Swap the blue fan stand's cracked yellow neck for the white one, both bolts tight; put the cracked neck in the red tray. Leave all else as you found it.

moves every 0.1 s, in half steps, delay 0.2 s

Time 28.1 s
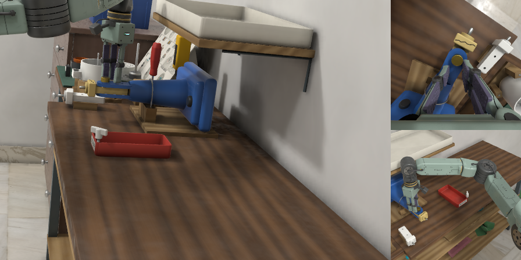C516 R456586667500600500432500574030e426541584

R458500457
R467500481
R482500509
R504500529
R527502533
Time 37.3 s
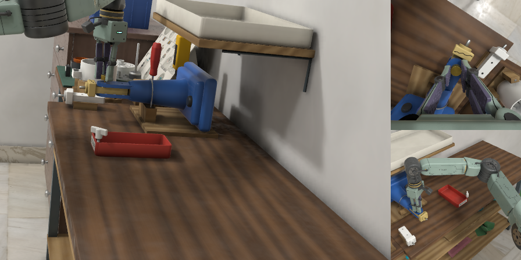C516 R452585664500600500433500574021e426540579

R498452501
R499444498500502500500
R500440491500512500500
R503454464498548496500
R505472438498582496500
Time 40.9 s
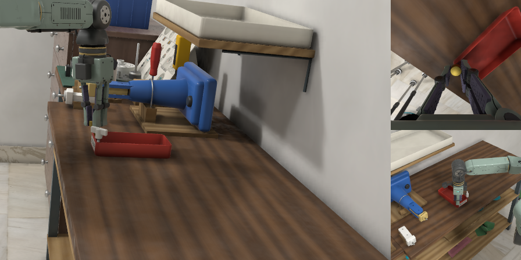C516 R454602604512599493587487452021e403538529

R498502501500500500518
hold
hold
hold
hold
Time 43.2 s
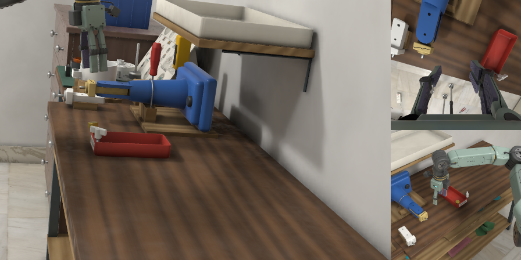C516 R445574640516599500553491416062e413524552

R485544569511528499500
R496556543509518500500
R505558518
R509552504
R508540502
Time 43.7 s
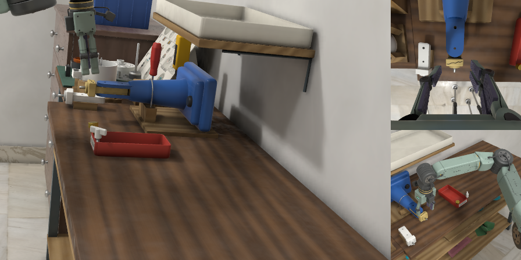C516 R440584661519598505527500404062e421530568

R505528502
R503518501500500500460
R502510499499500498460
R502502499500500500460
R500498500500500500460
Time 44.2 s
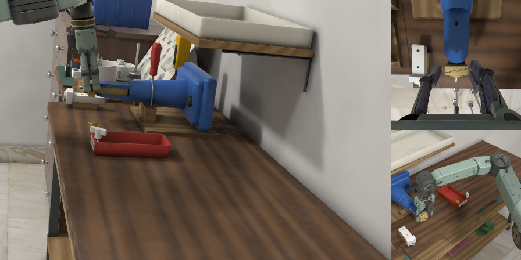C516 R442592661519598505527500404061e422533568

R500500500500500500460
R500500500500500500490
R500500500500500500490
R500500500500500500490
hold
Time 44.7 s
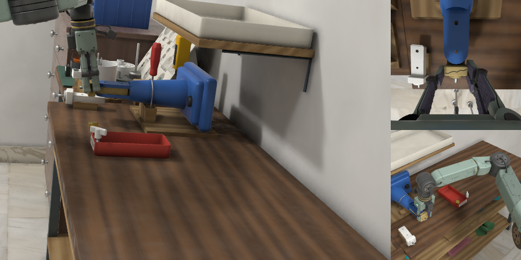C516 R442593661519598505527500404045e422533568

hold
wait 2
R497500490
R496500480
R493500465
R489500454
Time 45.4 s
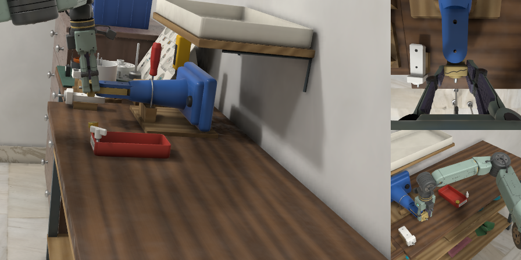C516 R441593660519598505527500404045e422533567

R488500448
R490496444
R500482436
R512468425499500503500
R532474417497500504500
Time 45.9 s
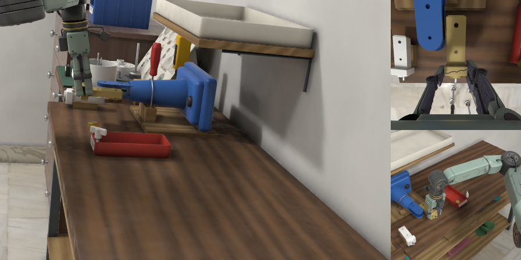C516 R439592647519598506527500404045e418533555

R552490415498500505500
R560500418497500506500e478524451
R564502416497500506500e480524459
R564504416498500505500
R565504415498500505500
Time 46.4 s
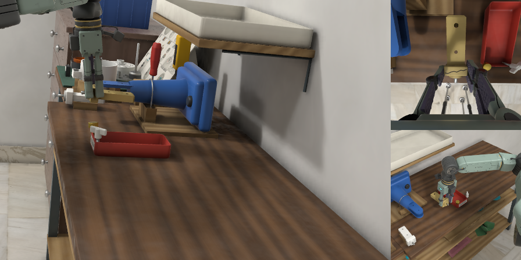C516 R450588625515599504527500404045e410535539

R564502416496500505500
R560506422496500505500
R551518438497500504500
R541532453499500503500
R523532476
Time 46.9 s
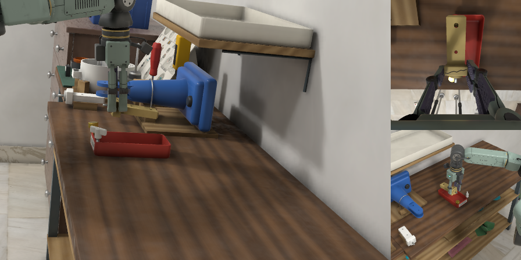C516 R467590603509600503527500404045e406539532

R511526494
hold
R499504503
hold
R500500500
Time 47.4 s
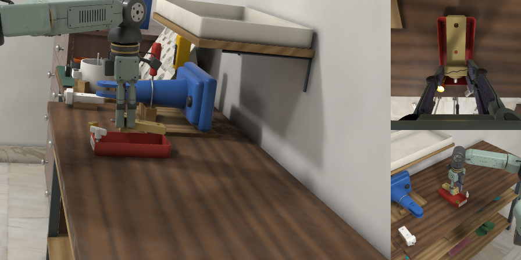C516 R472596599508600502527500404045e406543531

hold
R503506501
R504514500
R504526500
R505536502
R503538501
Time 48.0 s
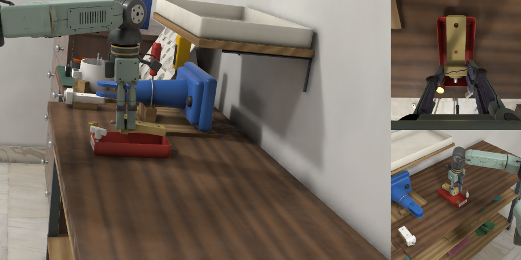C516 R472598599508600502527500404045e406544531

R501534502
R498526501
R500516500
R502510499
R500506500500500500510
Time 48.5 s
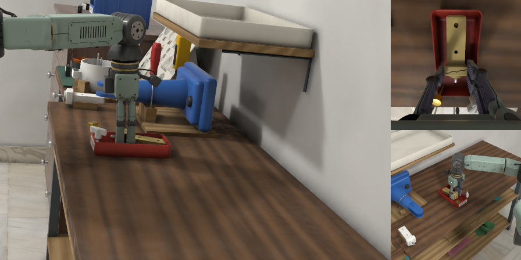C516 R473606599508600502527500404045e407548531

R500502500500500500509
hold
hold
hold
hold
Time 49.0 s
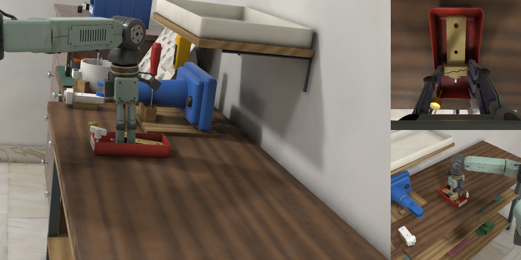C516 R473608599508600502527500404054e407549531

R497490499
R497478499
R497460499
R497444499500500500510
R496428500
R493418508
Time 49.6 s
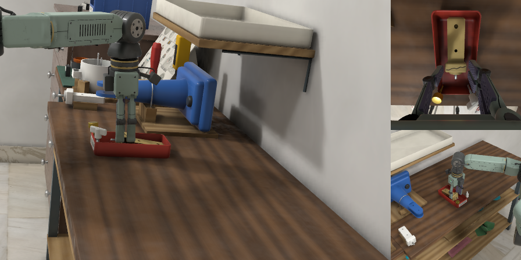C516 R472603599508600502527500404054e407546531

R481430535
R467446565499502503500
R459464584
R455472590499504503500e526482545
R455476585
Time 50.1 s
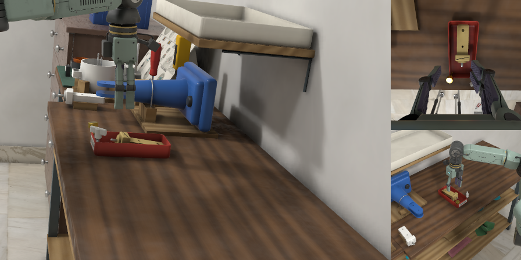C516 R468585606507600502527500404064e407536535

R456476587499502503500
R454474588499502503500
R454474591
R454474591501502502500
R456476587502502504500
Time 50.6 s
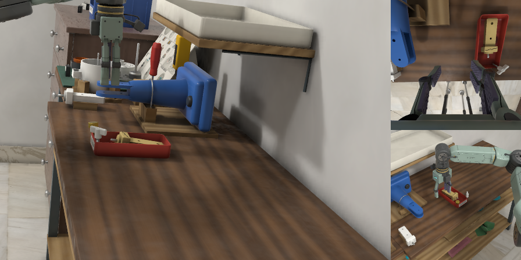C516 R456578629506600501524499403064e414530548

R454476588500502504500
R456476587499504503500
R454476588
R454478591501502502500
R454486588501502502500
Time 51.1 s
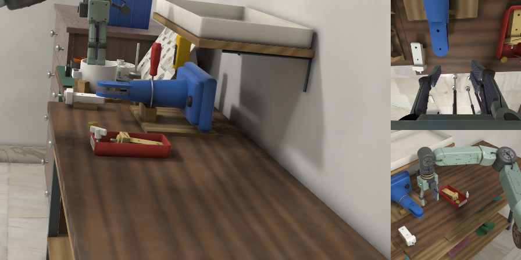C516 R444571653503600500522500402064e419524567

R453498586501502502500
R454526579501502502500
R458554566499504503500
R464572551e514536543
R470580541501502502500
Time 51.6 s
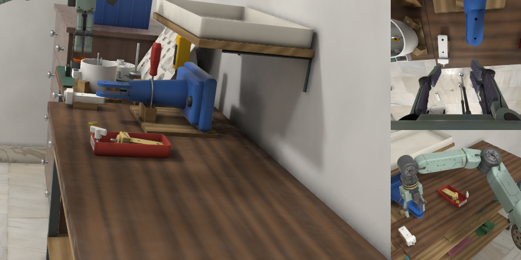C516 R431570676502600500520500402064e420522587

R480576527
R488568516
R495548507501500502500
R498530501
R500514500
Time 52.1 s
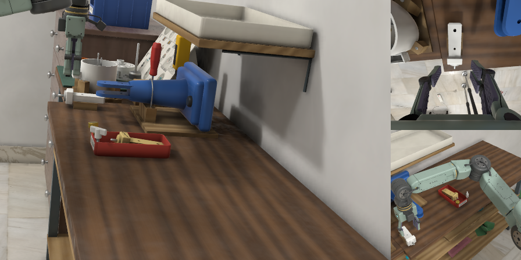C516 R424590686501600499518499402064e423530596

hold
hold
hold
R500508500
R500518500
R500530500
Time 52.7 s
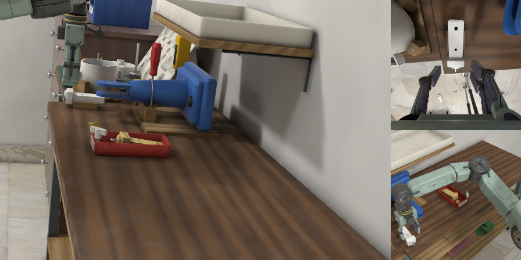C516 R424594686500600500518500402064e424533596

R500538500
R501540502
R501536502
R500526500
R500518500
